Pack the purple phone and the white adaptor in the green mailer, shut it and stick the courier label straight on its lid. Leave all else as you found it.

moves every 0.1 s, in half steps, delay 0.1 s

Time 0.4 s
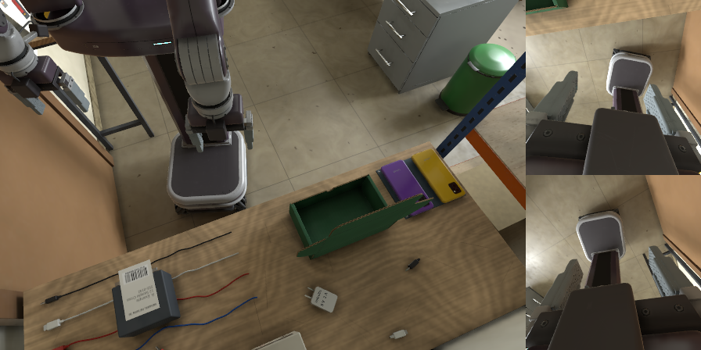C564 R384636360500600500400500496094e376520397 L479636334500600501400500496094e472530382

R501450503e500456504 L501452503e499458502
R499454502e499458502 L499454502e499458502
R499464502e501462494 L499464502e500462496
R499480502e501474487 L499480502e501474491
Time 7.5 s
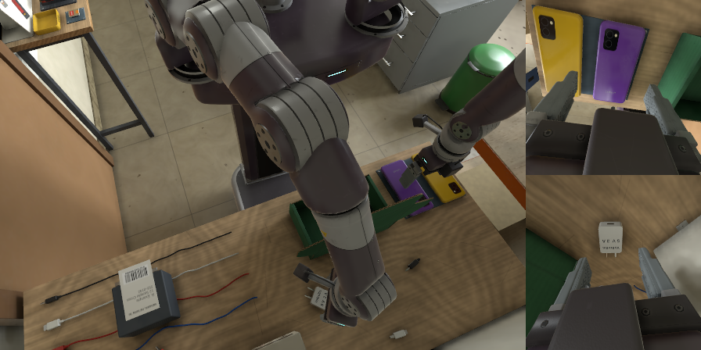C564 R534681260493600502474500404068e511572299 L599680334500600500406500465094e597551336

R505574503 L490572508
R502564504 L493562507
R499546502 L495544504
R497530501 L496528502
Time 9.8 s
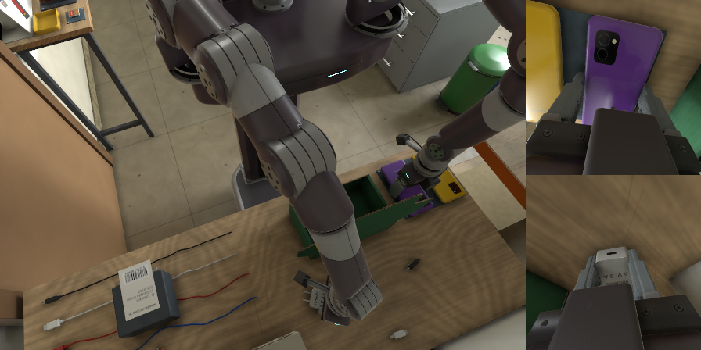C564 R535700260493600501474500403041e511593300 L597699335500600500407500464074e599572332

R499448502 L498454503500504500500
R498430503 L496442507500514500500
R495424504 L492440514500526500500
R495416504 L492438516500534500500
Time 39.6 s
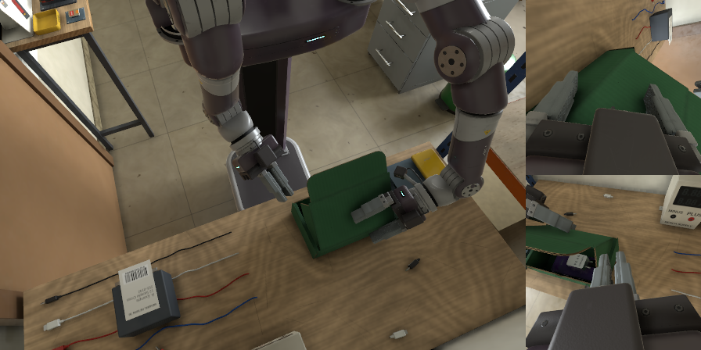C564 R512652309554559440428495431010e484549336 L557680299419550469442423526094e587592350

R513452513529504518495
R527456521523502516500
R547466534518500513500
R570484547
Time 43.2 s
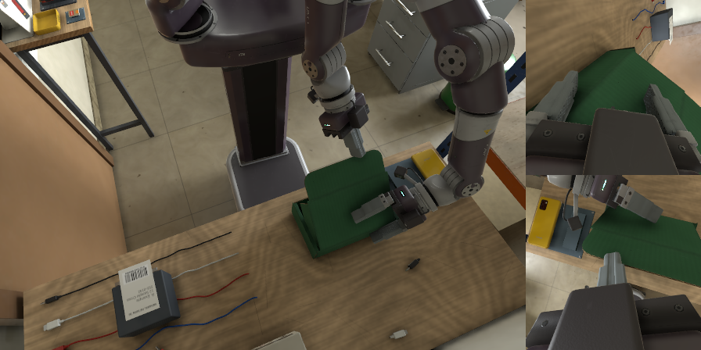C564 R553651334542581459430500428000e513536365 L558680299419550469442423526094e587592350

R493526512497500498500
R494530510498500496500
R495536509496500495500
R498542508494500494500
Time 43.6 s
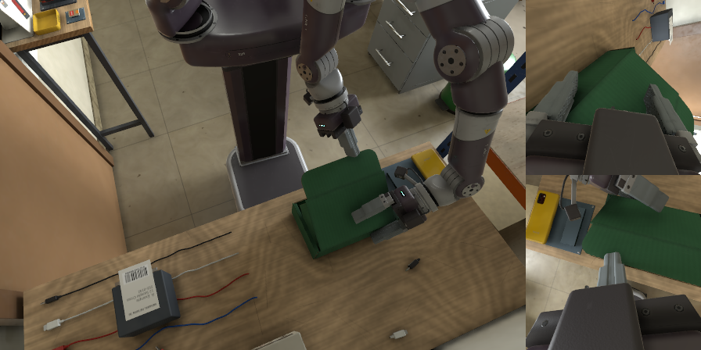C564 R551656337544579458430500428000e516540366 L558680299420550468442423527094e587592350

R500548504491500492500
R501548498488500488500
R504546493486500484500
R502542492483500482500
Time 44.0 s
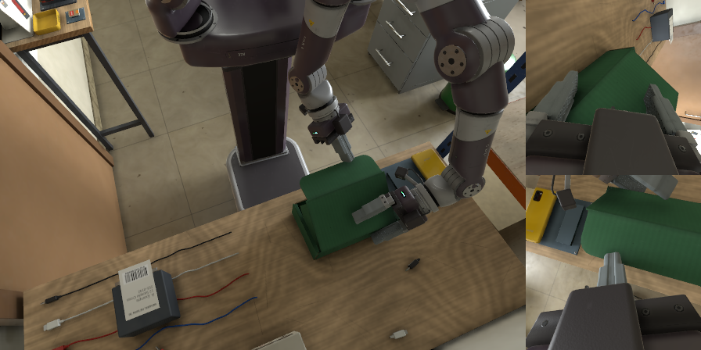C564 R551666339549573453431500428000e520552367 L558680299420550468441424527094e587592350

R504536490478500479500
R503532488477500476500
R504526486475502475500
R502522485475502475500e561600481
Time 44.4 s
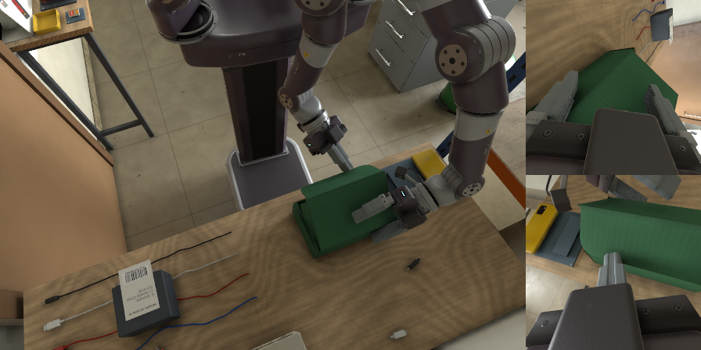C564 R552674336560556443431500428000e523570367 L558680299420550469442423527094e587592350

R502518485475500475500 L495500504496500500500
R503518483473500472500 L495500504489500498500
R504510482472500473500 L495500504484500495500
R504504482473500474500 L494500506479500492500
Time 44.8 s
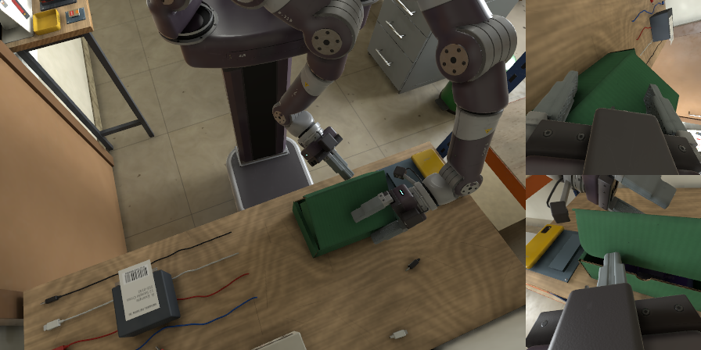C564 R554677332568533434430500428000e530589365 L558680299420550466440426531094e587591350

R504502482475500475500 L494502506478498494500
R504502482477500476500 L495502504480498495500
R503502488486500484500 L497502505481500493500
L497504505481500493500
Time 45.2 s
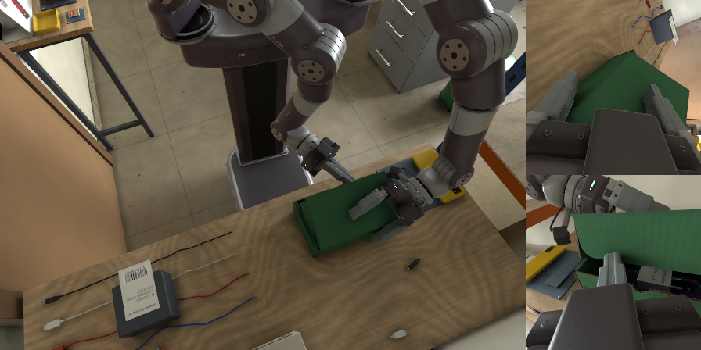C564 R555678329572508431431500428000e526605364 L557680300423548458436436542094e587590351

R498500499 L496506507479500492500
L496508507478500489500
R500498500 L496508507478502489500
R500498500 L496510507480502490500
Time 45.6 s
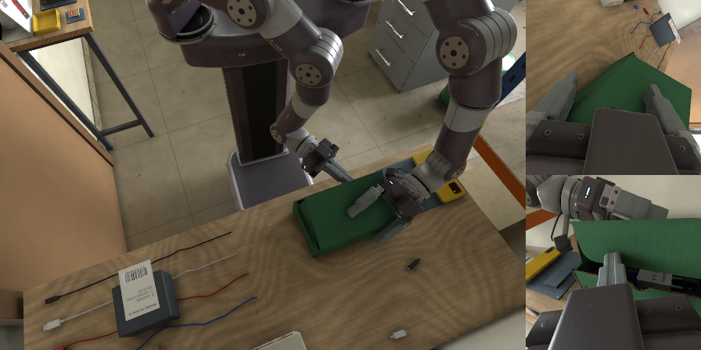C564 R555679329572507431431500428000e525607364 L557680300426545449433446551094e587590352

R500498500 L496512507481502489500
R499496502 L496512507482502487500
R498494503 L496514507484502488500
R500494504 L496514507484502488500
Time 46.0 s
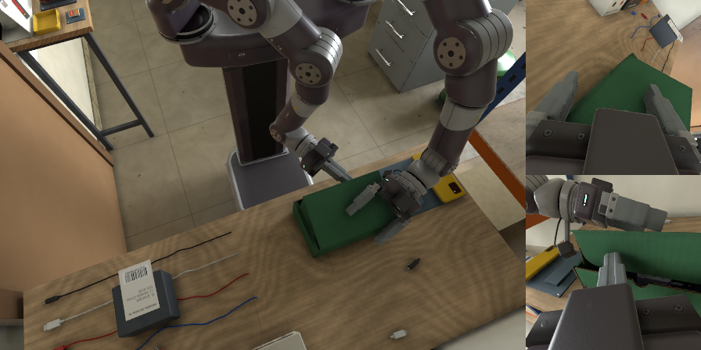C564 R554680330572508431431500428000e525608365 L557680300428540444431456557094e587592353

R496492510 L497514505484502488500
R494490517500500500500 L495514504487502487500
R492486521508494510500 L495514504488500488500
R486486522516486519500 L497506501487500490500
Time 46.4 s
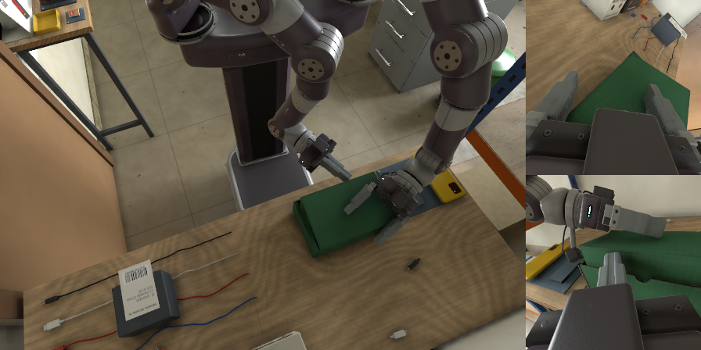C564 R553679333572509431431500427000e526607367 L557682301429538440429465561094e587594354

R482482522520482524500 L496502502488500493500
R482484517519482523500 L496502502486500492500
R489490510512488515500 L496504502485500491500
R495496504 L496504502484500492500
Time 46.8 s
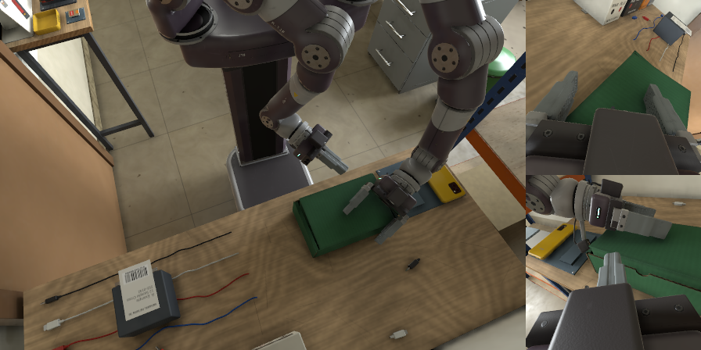C564 R550675337576530443440500420000e527594361 L557682301431536437428474564094e587595355

L499504502482500491500
L499504502482500491500
L499502502485500493500
L499502502490500494500
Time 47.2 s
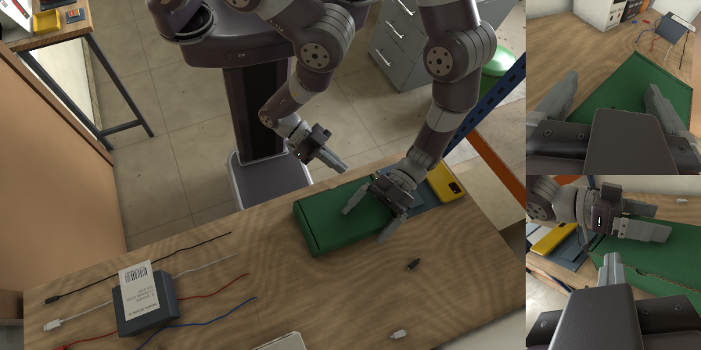C564 R550675337577531444441500419000e527593360 L557683301433530432427486567094e586598356

L497502501491500495500
hold
hold
R470498491505506491510 L497480501510500499492
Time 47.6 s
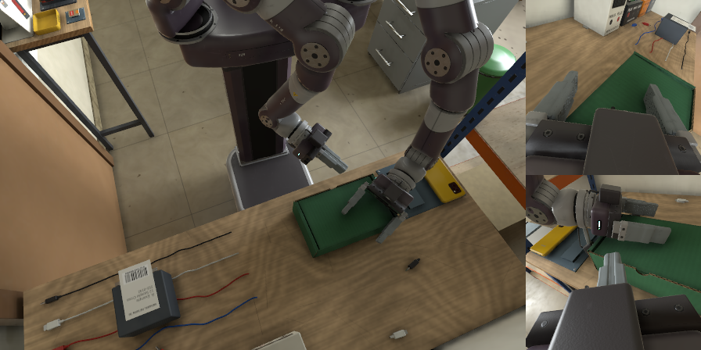C564 R550675337577531444441500419000e526593360 L557682301433528431426490567094e586600357

R443498479512512484508 L499456502520500503481
R422498471515516479500e459532437 L500444507524496503500
R411498469516518477500 L500452519525490501489
R407498469517520475500 L504466528522482495500
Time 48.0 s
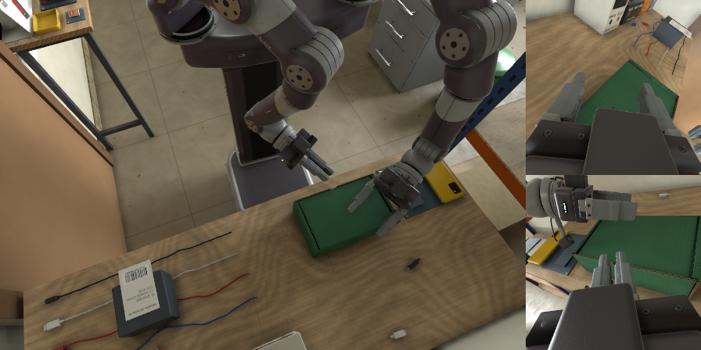C564 R538675332575528439434514426010e521597352 L557674302434537434425478562064e587588355

R406498466517520475504 L505480534517476487488
R407498464518520474500 L507488539517474484500
R404500465517520473503 L507492542519474484489
R404500465517520475500 L509494543519474484500
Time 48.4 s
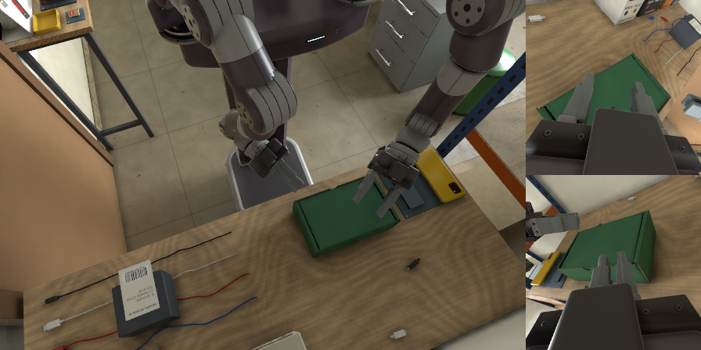C564 R518675324570524432429537440015e501603334 L559670310451551430413478545041e585573357

R406498466517518475504 L506494544517472484488
R406498466517518475500 L508494545517472484500
R406500466517520475503 L510494546518472483489
R408500467517520475500 L510492546519472484500
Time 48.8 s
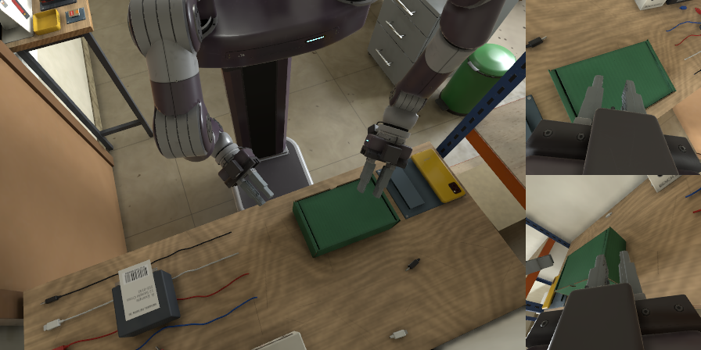C564 R498675316563521425430557457022e466605322 L561669319472565430404484524018e579563359

R406500466519520476504 L511492547518472485490
R406498466519518476500 L511494547517472484500
R408500467519518476503 L511494547518472483494
R408500467519520476500 L509494538516478486500
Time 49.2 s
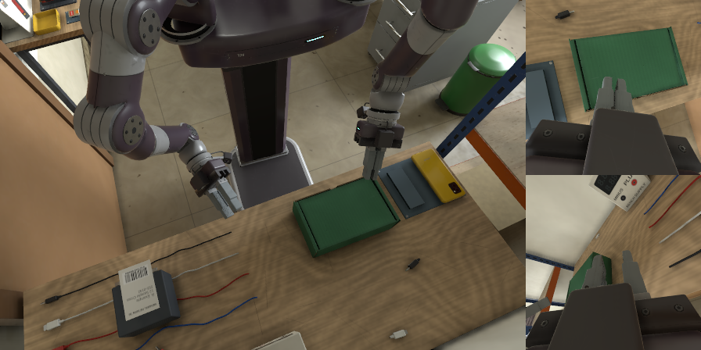C564 R478675308556521420437574476029e435603325 L563668329494576436400493502000e570556360

R409500465519520476503 L507494530511484490500
R409500465519520476500 L506496518506490494500
R409500468519520476503
R409500468519520476500
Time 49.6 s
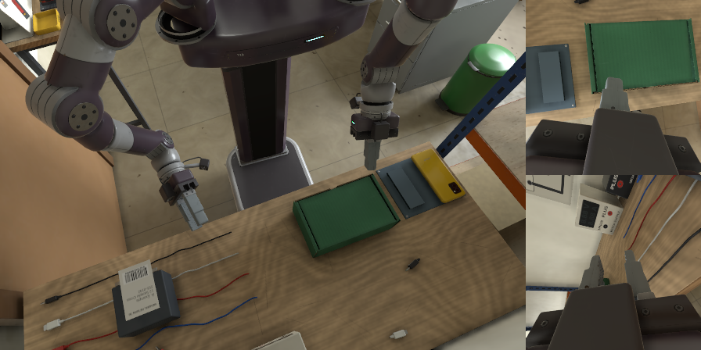C564 R457676300548524415450587496035e417598331 L564667334505581441400500492000e563552361

R408500467519520476504
R408500467519522476500
R409500468519522476503
R411500469517520475500
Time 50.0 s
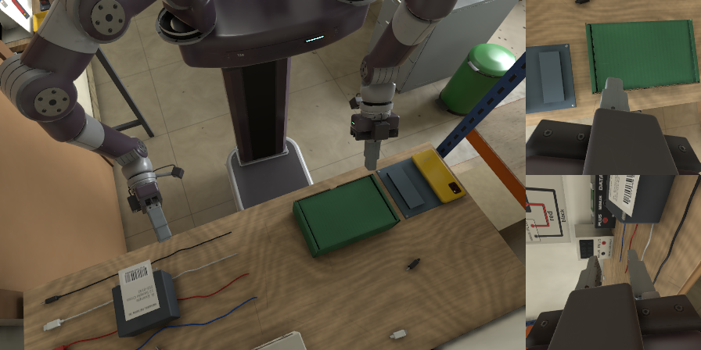C564 R440677293541528413466593513039e407592336 L564667334505581441400500492000e563552361

R413500470516520477500
R427500477516516482500
R445500483513512487500
R472498492506508494500
